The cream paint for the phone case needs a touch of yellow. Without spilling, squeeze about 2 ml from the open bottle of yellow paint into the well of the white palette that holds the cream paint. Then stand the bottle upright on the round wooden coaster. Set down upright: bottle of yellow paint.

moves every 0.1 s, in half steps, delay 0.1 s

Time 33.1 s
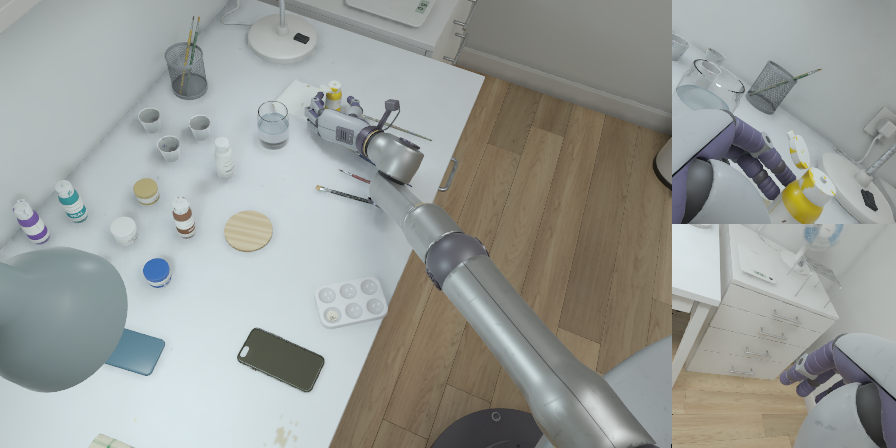C556 R713671458500600499446500584106t516488636i528615637m505616638r482616634 L515726479497531595600500503047t516482637i525419638m506419638r485419634

Lt500495500i499505500m500505500r500505500
Lt500495500i499506500m500505500r500505500
Lt500495500i499506500m500506500r500505500
Lt500495500i499506500m500506500r500505500
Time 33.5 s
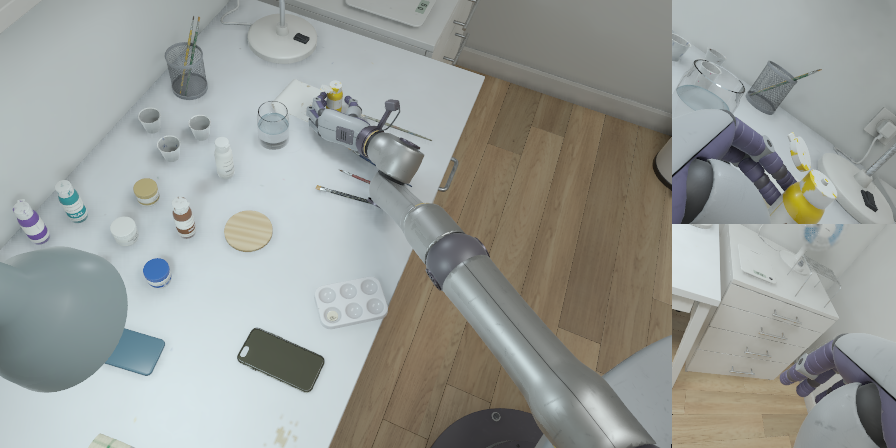C556 R713671458500600499446500584106t516488636i528615637m505616638r482616634 L515726479497531595600500503035t516477637i525425638m505426638r486425634

Lt500495500i499506500m500506500r500505500
L500500502t500498500i500502500m500501500r501507500
Lt500494499i500502499m500501499
Lt501489497i500504498m500501498
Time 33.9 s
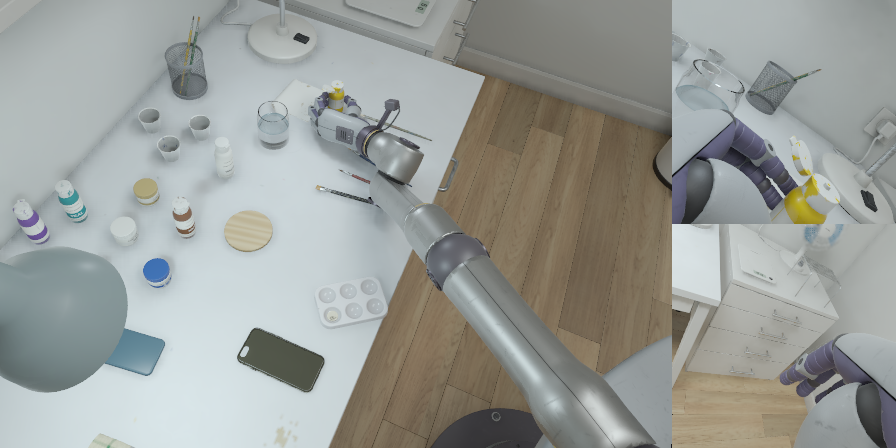C556 R713671458500600499446500584106t516488636i528615637m506616638r482616634 L514726479497531595600500503031t516476637i524428638m506429638r487432634

Lt501488497i500506498m500503498
hold
Lt500489498i499508498m500505499r500503499
hold
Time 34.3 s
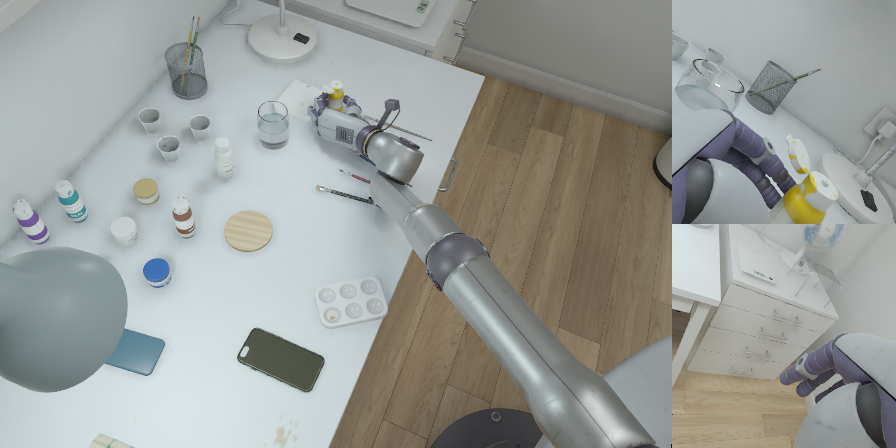C556 R713671458500600499446500584106t516488636i528615637m505616638r482616634 L514726479497531595600500503029t517474637i524428638m506429638r487433634

L500496498
L500482498
L499464494
L501450484507496495500
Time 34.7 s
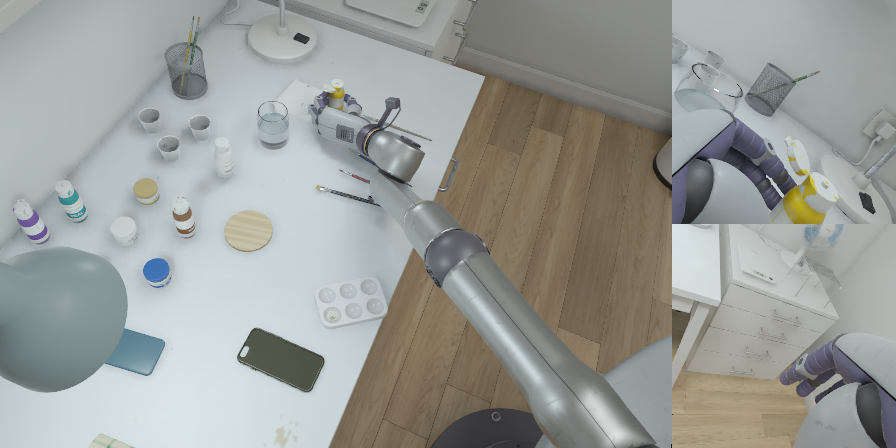C556 R713671458500600499446500584106t516488636i528615637m506616638r482616634 L515722478497531595600500503029t516474637i524429638m505430638r487434634

L503442472516492491500
L506444456525488484500
L507448442534484480500
L509456430539482477500
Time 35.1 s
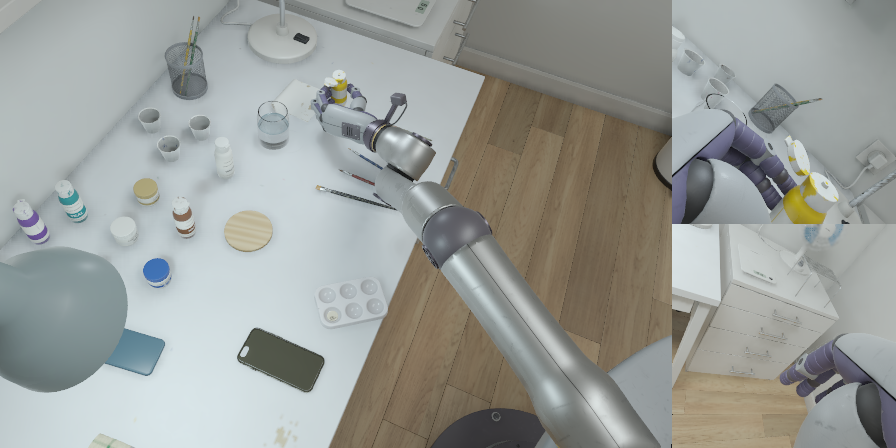C556 R713671458500600499446500584106t516488636i528615637m505616638r482616634 L515710469491514599599488511029t516474637i524429638m506430638r487434633

L510464425541482475500
L507472418541480477500
L506478414541480477500
L505482411541482477500
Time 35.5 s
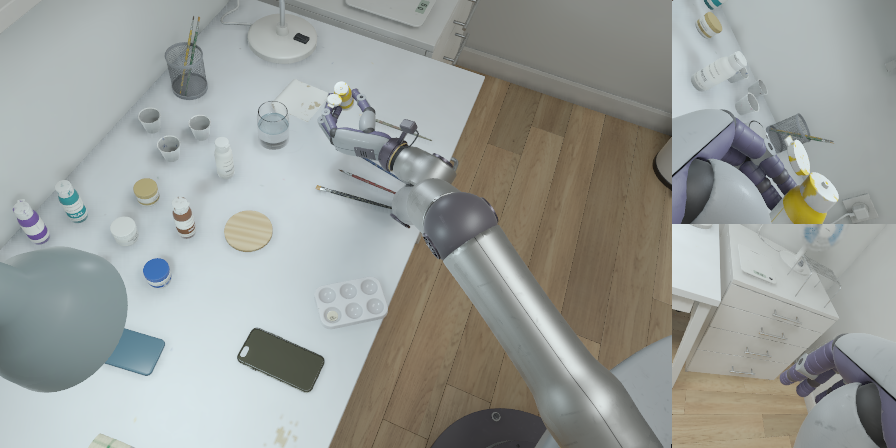C556 R713671458500600499446500584106t516488636i528615637m506616638r482616634 L517702452477487596593467518029t516474637i524429638m505430638r487434633

L503484409541482477500
L503488407539480475500
L503492409539480475500
L501494411541480477500
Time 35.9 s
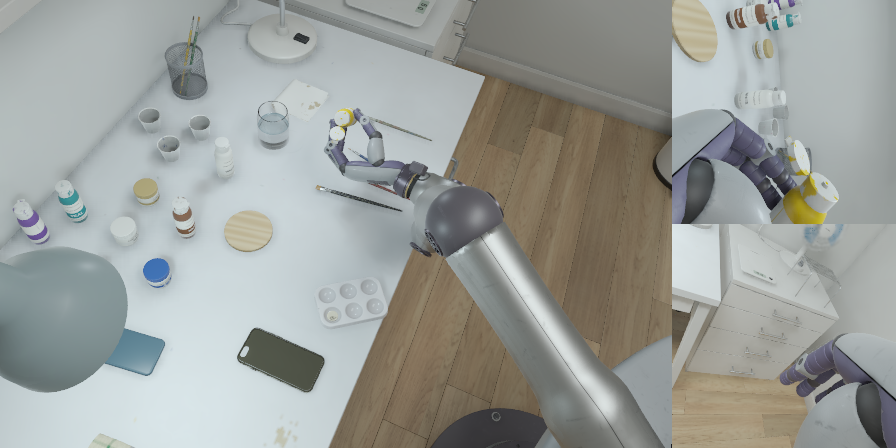C556 R713671458500600499446500584106t516488636i528615637m506616638r482616634 L518698431460466585582446517029t516474637i524429638m505430638r487434633

L501498411541478477500
L500498414541478477500
L500500416541480477500
L497502420541480477500
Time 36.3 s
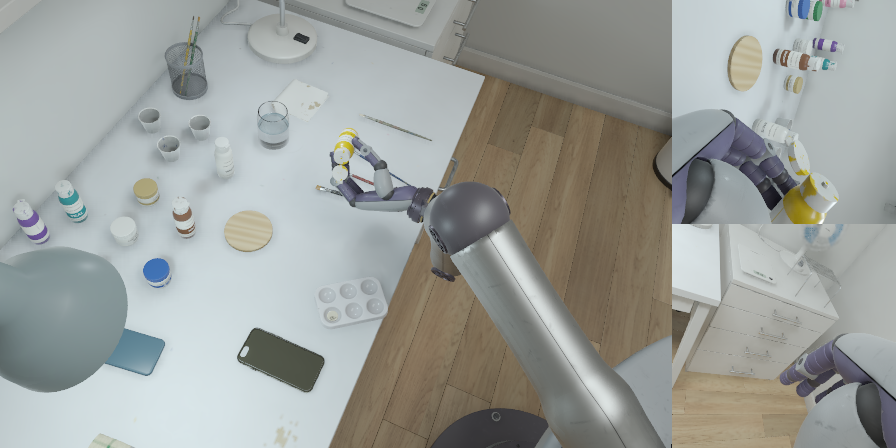C556 R713671458500600499446500584106t516488636i528615637m505616638r482616634 L517697411441451565569429509029t516474637i524429638m505430638r487434633

L498504422541480477500
L498506426541480477500
L495506430541478477500
L494506434541478475500
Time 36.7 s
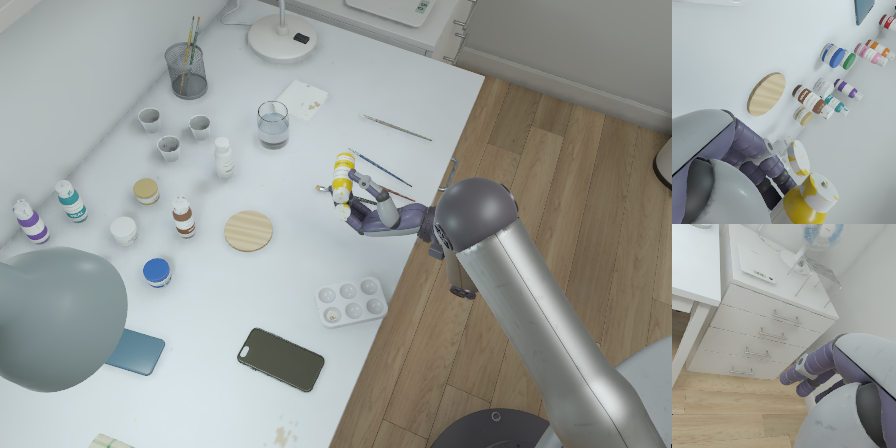C556 R713671458500600499446500584106t516488636i528615637m506616638r482616634 L516697394425447540556417495029t516474637i524429638m506430638r487434633

L493508440541480475500
L492510446539480477500
L494512448539480477500
L493512452541480477500
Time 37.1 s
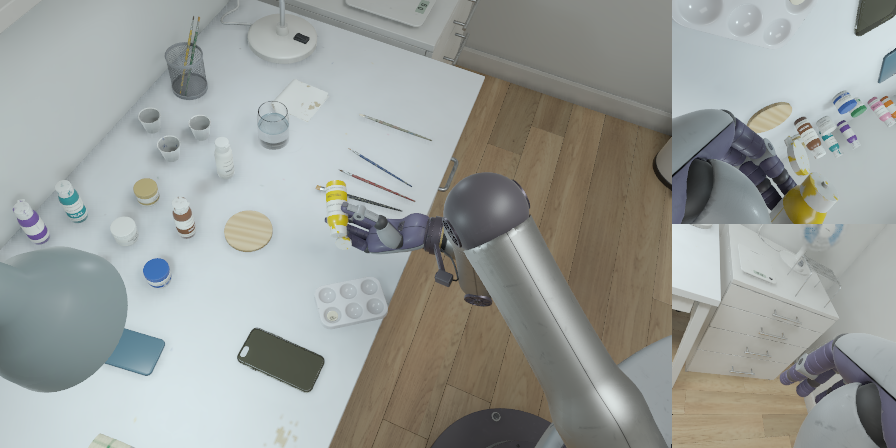C556 R713671458500600499446500584106t516488636i528615637m506616638r482616634 L514700380412454512543413476029t516474637i524429638m506430638r487434633

L490512455541480477500
L489514459539480475500
L491516464539480475500
L490518468539480477500
